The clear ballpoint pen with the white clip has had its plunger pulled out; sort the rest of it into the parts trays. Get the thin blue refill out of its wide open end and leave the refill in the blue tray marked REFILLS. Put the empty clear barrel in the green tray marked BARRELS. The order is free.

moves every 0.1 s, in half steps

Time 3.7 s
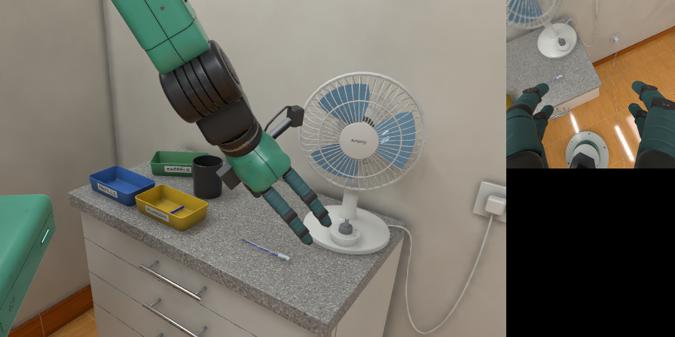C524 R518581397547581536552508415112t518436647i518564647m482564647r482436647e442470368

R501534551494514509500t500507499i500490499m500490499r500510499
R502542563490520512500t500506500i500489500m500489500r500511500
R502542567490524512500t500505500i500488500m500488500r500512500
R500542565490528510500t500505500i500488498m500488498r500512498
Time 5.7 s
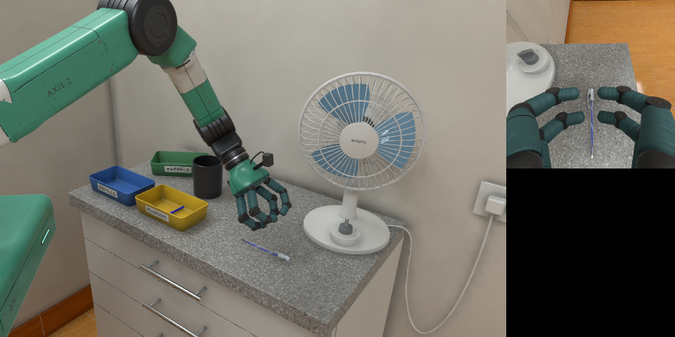C524 R518624454556572460442499418020t518480630i518516629m482516629r482484629e455522438

Rt500501501
R500500500500500498500
hold
Ri500501500m500501500
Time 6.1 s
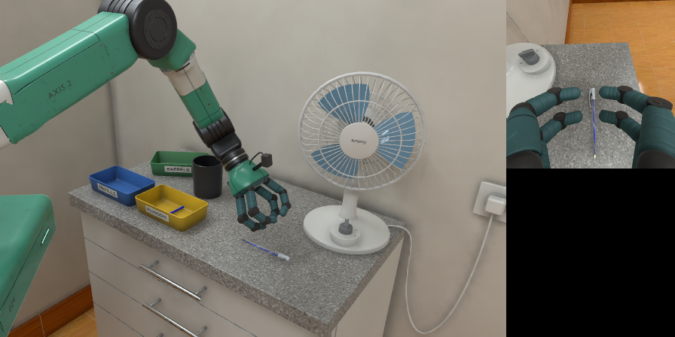C524 R518625455557572459442500419022t518481631i518519631m482519631r482481631e455523438

R500502500
R502510500
R502522498
R505542493
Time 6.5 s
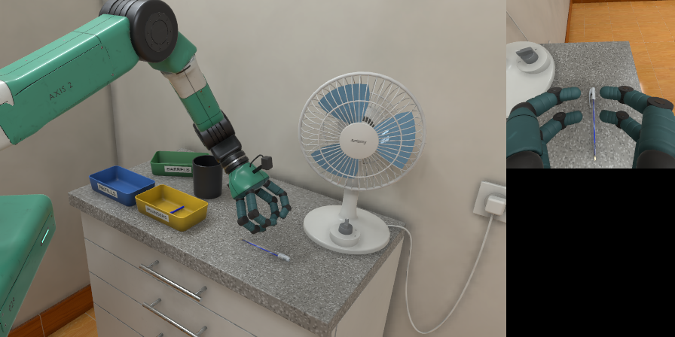C524 R518627454557572459442500419023t518481631i518519631m482519631r482481631e455525439

R506558489502500502500
R506562489
R505554493
R502540498
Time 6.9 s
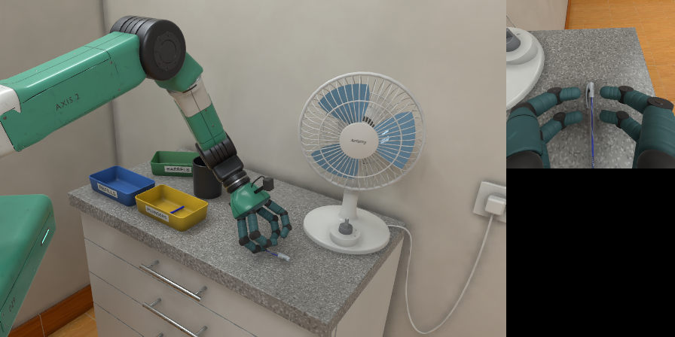C524 R519637453556572460442500419023t518481631i518519631m482519631r482481631e458533440

R502526500
R500510500
hold
R500508500
